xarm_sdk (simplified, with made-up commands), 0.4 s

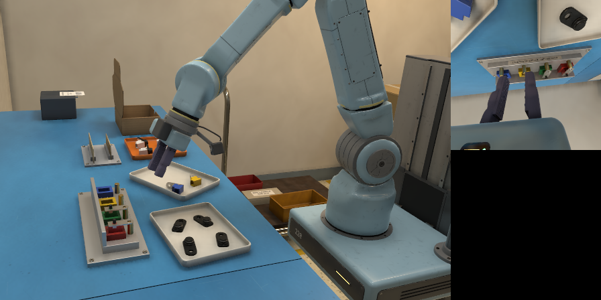R 527 -45 90, 44 8 -89, -16 99 1, 26. Camera 701 733 419, -35 -87 -34, -93 35 5
arm.set_servo_cartesian([526.8, -44.5, 89.6, 179.4, 26.8, -170.8])
arm.set_gripper_position(310)

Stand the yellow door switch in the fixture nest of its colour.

arm.set_servo_cartesian([457.4, -92.1, 84.8, 179.3, 30.0, -165.9])
